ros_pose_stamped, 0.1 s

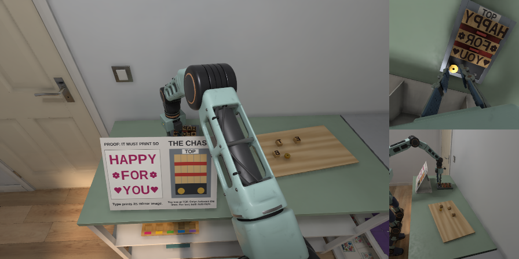R 612 205 865, -1 0 -100, 53 -85 0, 32. Base. Camera 1 133 1566, 71 -2 -71, -3 -100 0
pose: {position: {x: 0.6121, y: 0.2051, z: 0.8654}, orientation: {x: 0.962, y: 0.273, z: -0.006, w: 0.001}}
gripper: {position: 0.0315}
base: {forward: 0.0000, left: 0.0000, turn_left: 0.000}

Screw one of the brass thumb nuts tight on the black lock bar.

pose: {position: {x: 0.6119, y: 0.2051, z: 0.8651}, orientation: {x: 0.861, y: 0.508, z: -0.005, w: 0.000}}
